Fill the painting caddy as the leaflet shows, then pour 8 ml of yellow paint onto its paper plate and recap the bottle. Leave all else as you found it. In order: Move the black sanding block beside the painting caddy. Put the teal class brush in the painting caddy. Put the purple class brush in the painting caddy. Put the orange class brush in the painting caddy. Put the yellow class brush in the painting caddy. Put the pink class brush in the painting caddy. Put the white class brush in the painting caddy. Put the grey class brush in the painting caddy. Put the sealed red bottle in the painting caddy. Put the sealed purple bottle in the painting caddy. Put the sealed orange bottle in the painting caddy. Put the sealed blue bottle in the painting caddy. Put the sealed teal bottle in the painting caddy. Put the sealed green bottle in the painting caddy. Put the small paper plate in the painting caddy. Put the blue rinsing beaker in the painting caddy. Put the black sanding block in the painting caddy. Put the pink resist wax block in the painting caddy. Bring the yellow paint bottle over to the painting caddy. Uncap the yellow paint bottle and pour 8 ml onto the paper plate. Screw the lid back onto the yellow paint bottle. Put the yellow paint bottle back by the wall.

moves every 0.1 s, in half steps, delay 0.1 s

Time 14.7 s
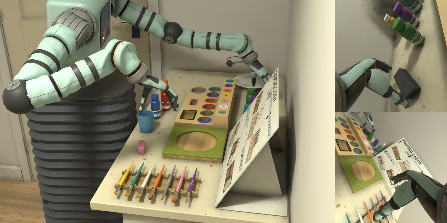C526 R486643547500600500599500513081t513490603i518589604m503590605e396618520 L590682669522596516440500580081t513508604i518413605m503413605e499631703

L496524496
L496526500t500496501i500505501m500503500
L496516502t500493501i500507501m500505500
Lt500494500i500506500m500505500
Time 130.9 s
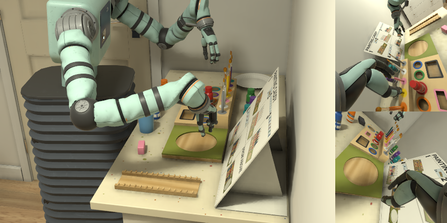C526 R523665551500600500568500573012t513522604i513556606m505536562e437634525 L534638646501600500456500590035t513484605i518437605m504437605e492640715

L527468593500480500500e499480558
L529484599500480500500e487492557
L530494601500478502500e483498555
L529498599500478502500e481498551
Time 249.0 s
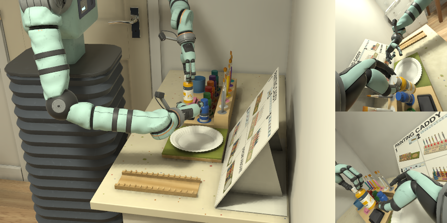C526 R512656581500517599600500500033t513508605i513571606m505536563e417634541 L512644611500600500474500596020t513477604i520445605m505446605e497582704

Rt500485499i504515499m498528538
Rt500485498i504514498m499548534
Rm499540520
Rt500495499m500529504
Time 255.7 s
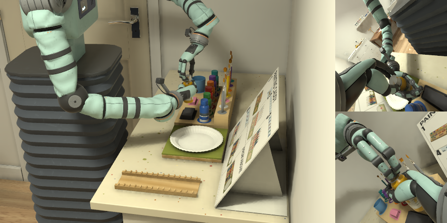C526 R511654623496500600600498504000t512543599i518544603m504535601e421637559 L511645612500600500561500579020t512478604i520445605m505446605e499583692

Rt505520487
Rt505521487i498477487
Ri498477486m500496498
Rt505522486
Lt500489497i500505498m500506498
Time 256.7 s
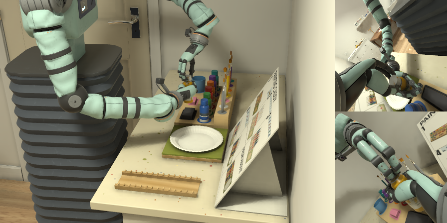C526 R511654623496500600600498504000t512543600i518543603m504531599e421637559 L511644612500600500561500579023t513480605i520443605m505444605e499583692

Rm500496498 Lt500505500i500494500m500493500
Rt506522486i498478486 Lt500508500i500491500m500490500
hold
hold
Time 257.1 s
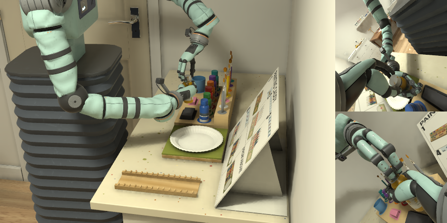C526 R511654623496500600600498504000t512543600i518542603m504531599e421637559 L511644612500600500561500579037t513485605i520436605m505436605e499583692

Rm500496497
hold
Rt506522487 L498498500500500498500
Ri498479487 L496498502495500493500
L494498503490500487500
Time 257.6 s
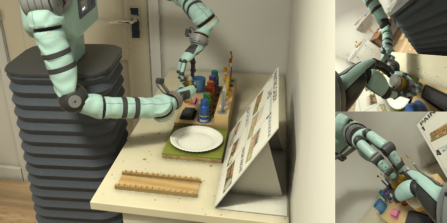C526 R511654623496500600600498504000t512543600i518542603m504531599e421637559 L511645612501600499561500579042t513488605i520433605m505434605e499583693

Rt507521487m501495497 L494498503487500479500
L495498505485500476500
Rm501495496 L492498503481502474500
L492498503480502472500
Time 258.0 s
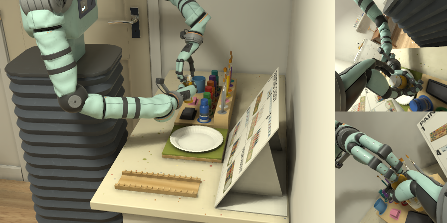C526 R511654623496500600600498504000t512543600i518541603m504531599e421637559 L511645612517598488561499579042t513488605i520433605m505434605e497585699

L495498505480500472500
L494500503479500475500
L492500503479500475500
L494498503481500474500
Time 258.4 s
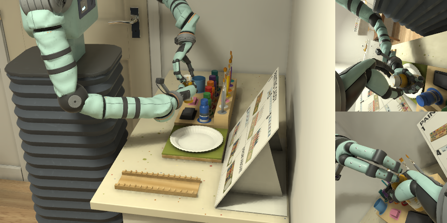C526 R511654623496500600600498504000t511543600i518541603m505531599e421637559 L511645612536589473561499579042t513488605i520433605m505434605e493589708

L494500503481502474500
Rt508521488i498478487m500494496 L494500503481502474500
L494498501485500480500
L494500501490500487500
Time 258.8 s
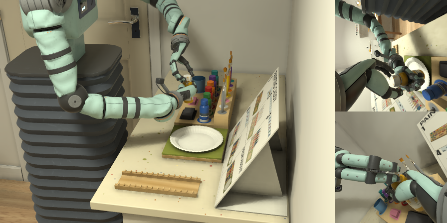C526 R511654623496500600600498504000t512543600i518541603m504531599e421637559 L511645612551576461562499579042t513488605i520433605m505434605e487596715

Ri498478486m501493495 L496498501
hold
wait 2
L498498500
hold
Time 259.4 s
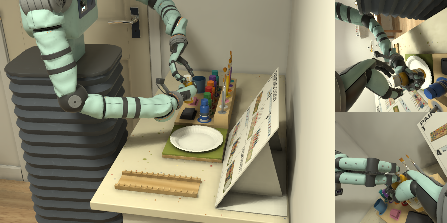C526 R511654623496500600600498504000t512542600i518541603m505530599e422637559 L510645612554573459562499579042t513488605i520433605m505434605e485598717

L496498501496498497500
Rt509521487m501493494 L494500501491498495500
hold
hold
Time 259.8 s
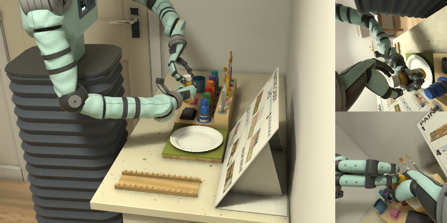C526 R511654623496500600600498504000t512542600i518541603m505530599e422637559 L510645613556571456561500579042t513488605i520433605m505434605e483599718

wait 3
Rt509520488m501493493 L496496497
L496498497
L496498499
hold
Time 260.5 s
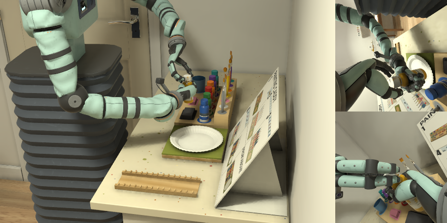C526 R511654623496500600600498504000t512543600i518541603m505530598e422637559 L510645612556570456561501579042t513488605i520433605m505434605e483600718

hold
L498496500500502500500
L498494500
hold
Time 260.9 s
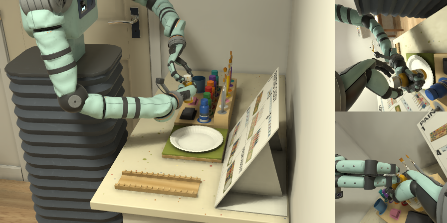C526 R511654623496500600600498504000t512543600i518541603m505530598e422637559 L510645612556570456562501579042t513488605i520433605m505434605e483599718

hold
Lt500496500i500502500m500503500
Lt500494500i500504500m500505500
Lt500494500i500504500m500505500
Rt510520488i498477485m501493494 Lt500495500i500504500m500505500
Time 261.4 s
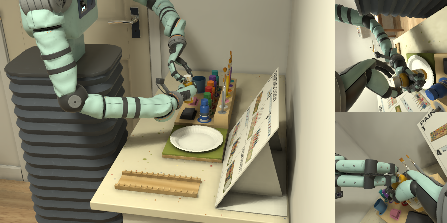C526 R511654623496500600600498504000t512543600i518541603m505530598e422637559 L510645612555570456562501579035t513484605i520436605m505437605e483599718

Lt500496500i500504500m500505500
Lt500496500i500504500m500505500
Lt500496500i500504500m500505500
Lt500501500i500504500m500505500
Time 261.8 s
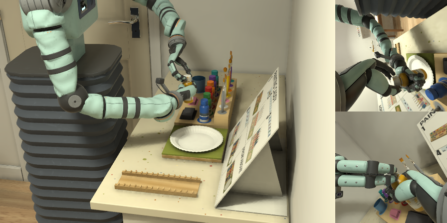C526 R511654623496500600600498504000t512542600i518541603m505530598e422637559 L510645612555570456562501579026t513480605i520441605m505443605e483599718

Li500504501m500501500
Li500504500
Li500505500
Li500506500
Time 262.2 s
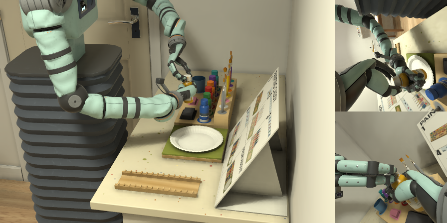C526 R511654623496500600600498504000t512542600i518541603m505530598e422637559 L510645612555570456562501579025t513482605i520445606m505444606e483599718

Lt500494499i500502499m500503499
Lt501489498i499504498m500505498
Rt510521488m501492493 Lt501484496i499506497m500507497
Lt501488497i499506498m500506498
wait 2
Lt502481494i499509497m499509496
Lt503472490i498514495m499514494
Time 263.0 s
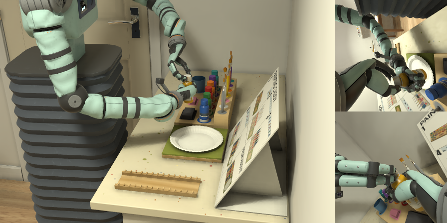C526 R511654623496500600600498504000t512542600i518541603m505530598e422637559 L510645612555570456562501579021t513479604i520446605m506445605e483599718

Lt503471489i498515495
Lm499514494
hold
hold
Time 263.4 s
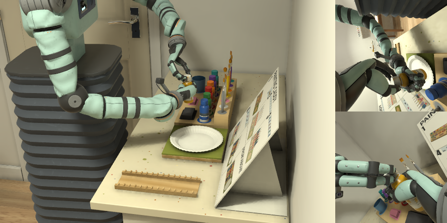C526 R511654623496500600600498504000t512542600i518541603m505530598e422637559 L510645612555571456562501579019t513479604i520447605m504446605e483599718

L498496498500490500500
L498496496500480500500
L498496496498474500500t504467486i497516494m501516493
L498496496498470500500t505464483i497518493m500518491
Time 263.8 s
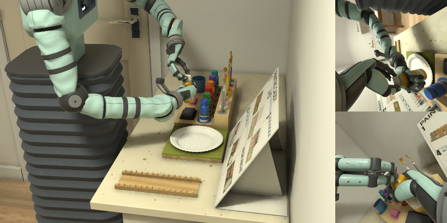C526 R511654623496500600600498504000t512542600i518541603m505530597e422637559 L510645612559571461554501584019t512478604i520448605m504446605e481603717

L499496496498472500500t506461480i497519492m499520490
L499496496498480500500m500520489
L500498498500488500500m500520489
Lt506464483i492514494m497518491
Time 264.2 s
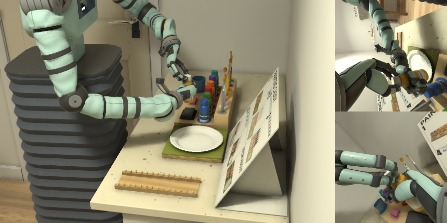C526 R511654623496500600600498504000t512542600i518541603m505530597e422637559 L510644612564571471539503592017t512478604i526451604m506446605e473612715

L500498500t507461479i491515493m500520490
Rt511521487i498477484 L500498500500500498500i492516492
hold
hold
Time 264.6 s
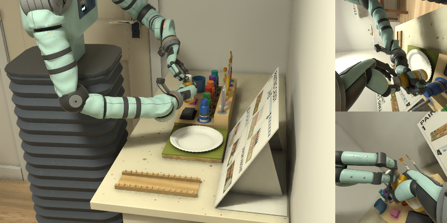C526 R511654623495500600600498505000t512542600i518540602m505530597e422637559 L510644612564571472538503593017t511478604i523450604m504446605e473614715

L500496498500494500500
L502496498500486500500
L501498496500480498500
L501498496500476498500
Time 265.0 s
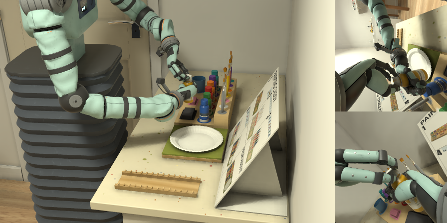C526 R511654623495500600600498505000t512543600i518540602m505530597e422637558 L510644612566571476531503595017t511478604i523450604m503446605e471616714

L502496498500478498500
L502496498500484498500t510461479i493518492m501521488
L504496499500490498500
hold
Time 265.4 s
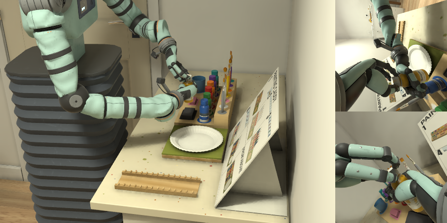C526 R511654623495500600600498505000t512543600i518540602m505530597e423637558 L510644611568571484519504598015t511477604i526451604m503447604e465622709

Li489520490m502518490
hold
Lt509464480i490522489
L502500500502490498500
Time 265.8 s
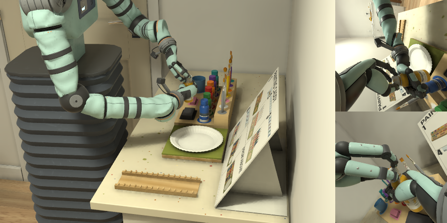C526 R511654623495500600600498505000t512543600i518540602m505530597e423637558 L510644611568571485518504598014t511475603i524448605m501448605e464623709

L504500498501480496500t510464480i493522489m503519488
L504498498499478496500i494525488
L504498498499482496500
L504498499501488496500
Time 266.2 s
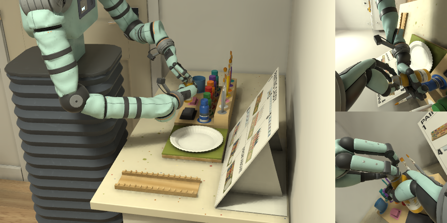C526 R511654623494500600600499506000t512543600i518540602m505529597e423637558 L511644611570571493506504600015t512475604i522447605m503448605e460627705

L502500502502494498500
hold
hold
L504498499502492498500
L504498499502484498500
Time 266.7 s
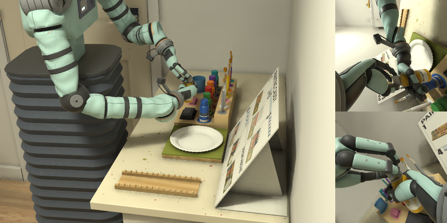C526 R511654623494500600600499506000t512543600i518540602m505529597e423637558 L511644611571570495503504600016t512475604i522447605m503448605e458628703

L504498499501482496500
L504498499501484496500
hold
Rt511521487m500493494 L504500501500494498500
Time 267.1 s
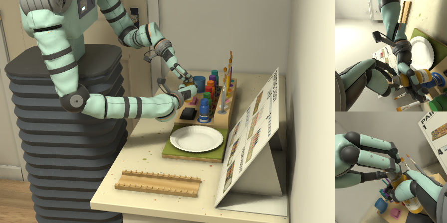C526 R511654623494500600600499506000t512543600i518540602m505529597e423637558 L511644611572569503492504600016t511475603i522447605m503447605e454631698

hold
L502498504
hold
Lt512464480
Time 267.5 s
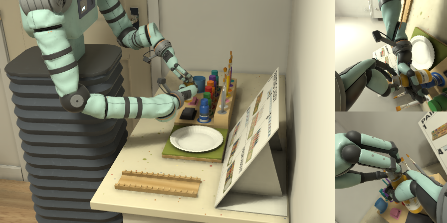C526 R511654623494500600600499506000t512543600i518540602m504529597e423637558 L511644611572569504491504599016t511475603i522447605m503447605e453632698

L504500499502490498500
L506500499503484496500
L504500499503482496500
L504498501502484498500
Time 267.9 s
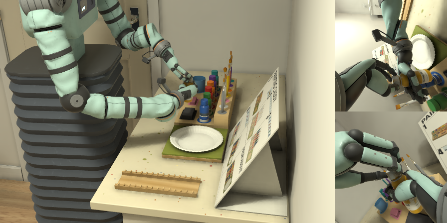C526 R511654623494500600600499506000t512543600i518540602m504529597e423637558 L511644611572569508486504599016t511475604i522447605m503447605e451633695

L504498501502490498500
L504500503502494498500
hold
L504498503
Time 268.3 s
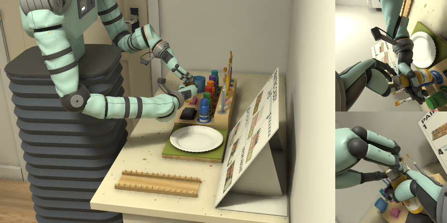C526 R511654623493500600600499507000t512543600i518540602m504529597e423637558 L511644610572568513479503598016t511475604i522447605m503447605e449634692

L504498503502500498500
L504498503500508500500
L505498505500518500500
L505498505500526502500
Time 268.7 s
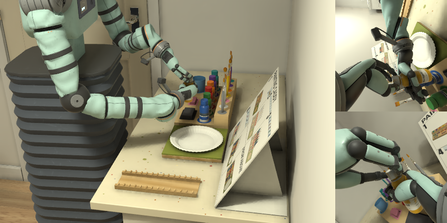C526 R511654623493500600600499507000t512543600i518540602m504529597e423637558 L511644611572569510482504598016t511475604i522447605m503447605e450634693

L505500507499532504500
L505498507499528504500
L505498505500520502500
L502498502500512500500
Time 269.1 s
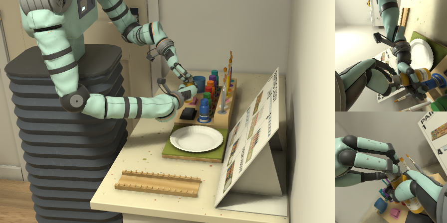C526 R511654623494500600600499506000t512543600i518540602m504529597e423637558 L511644611570571495503504600016t515475604i522446605m503449605e459628703

hold
hold
Lt506465481i494527487
Lt505472488i495522491m501516491
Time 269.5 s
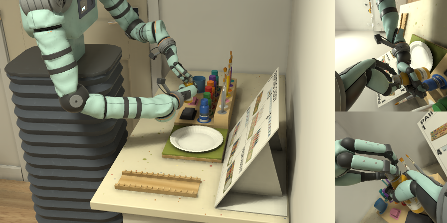C526 R511654623495500600600499505000t512543600i518540602m504529597e423637558 L511644611570571491509504600016t516475604i522445605m503449605e461626705

Lt502490497i498508498m501505498
Lt500501500i499499500m501499500
Li495498500m501493502
Lt501504501i497500500m500491503
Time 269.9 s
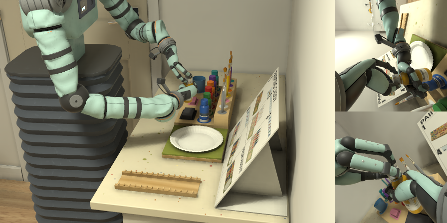C526 R511654623495500600600499505000t512542600i518540602m504529597e422637558 L512644611570571491508505600013t515474603i526443606m503455602e461626705

Lt501504500i498500499m500492502
Lt500506500i498497499m500490502
Ri498477484 Lt498510500i499492499m500483502
Lt497513501i498487500m502480501
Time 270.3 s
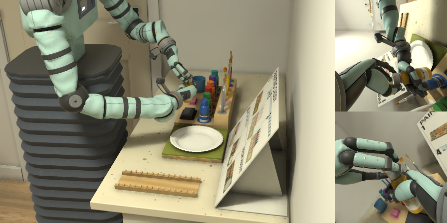C526 R511654623496500600600499504000t512542600i518540602m504529597e422637559 L512644611570571491508504600024t516479604i523440605m503446604e461626705

Li497491500m502488500
Li498496500m502496500
Li499500500
L498496500t499501500
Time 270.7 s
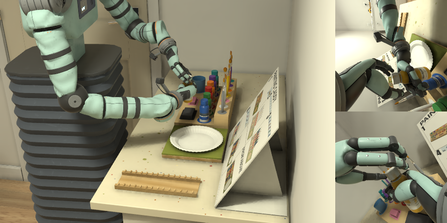C526 R511654623496500600600498504000t512542600i518540602m504529597e422637559 L512644611570571491508504600050t513492605i520429605m505429605e461626705

L498484498
L500470498
L500466498
L500468498
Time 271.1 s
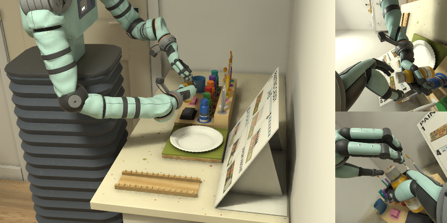C526 R511654623496500600600498504000t512542600i518540602m504529597e422637559 L512640611570571491509504600051t513492605i520429605m505429605e463625705

L498480498
hold
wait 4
L498498502
hold
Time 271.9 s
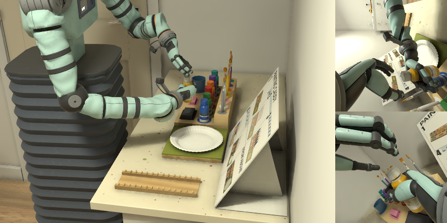C526 R511654623496500600600498504000t512542600i518540602m504529597e422637559 L512637611570571491509504600051t513492605i520429605m505429605e464624705

L498496500
hold
hold
R498498500496500499500 L498498500502508500500t500496500i500504500m500504500
R500500500492500499500 L496498502502518502500
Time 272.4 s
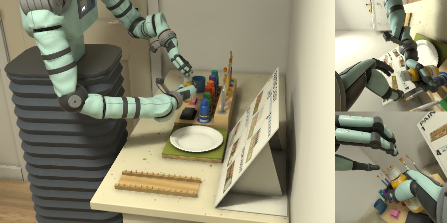C526 R511654623496500600600498504000t512542600i518540602m504529597e422637559 L512637611570571491509504600051t513492605i520429605m505429605e464624705

R500500502492500499500 L497496504504526503500t500500499i500501500m500501500
R500500502492500499500 L495496505507534505500t500490499i499505500m500505499
R500502502490502499500 L493498505507542505500t500498500i500501500m500501500
R498500500490500499500 L495498507504546503500t500492499i500505499m500504499e548434532
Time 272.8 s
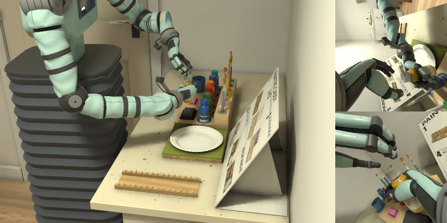C526 R511655623496506600600498504000t512542600i518540602m504529597e422637557 L511637611566573481527501596043t513489604i520433605m505433605e472617710

R498498500 L497496506502542502500t500503500i500499500m500499500
L497496504500536502500
L494496503500526502500
L496496502500516500500
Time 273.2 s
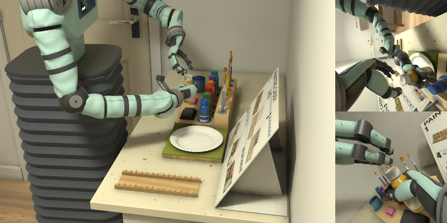C526 R511656623496511599600498504000t512542600i518540602m504529597e422637556 L511638612556574463555499583039t513486604i520434605m505435605e480604716

L498496500500508500500
hold
hold
hold
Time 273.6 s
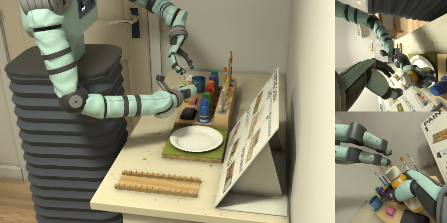C526 R511656623496511599600498504000t512542600i518540602m504529597e422637556 L510637612553574459561499579042t513488604i520434605m505434605e482601717

L498512500500502500500
L498526500
L498530500498500502500
L500528500
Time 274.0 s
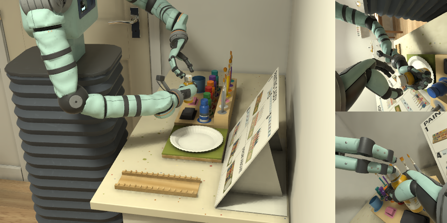C526 R511656623496511599600498504000t512542600i518540602m504529597e422637556 L510642612553574459562500579042t513488604i520434605m505434605e481603716

L498516500500500500500
L498504500
hold
hold
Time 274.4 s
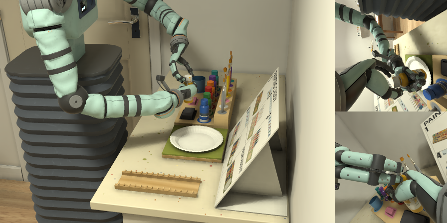C526 R511656623496511599600498504000t512542600i518540602m504529597e422637556 L511645613552575458562501579042t513488604i520434605m505434605e480604716

Lt500497500i500503500m500502500
Lt500495500i500505500m500505500
Rt512522487i498476483 Lt500495500i500505500
Lt500496500i500505500m500504500
Lt500496500i500505500m500504500
Li500505500m500504500
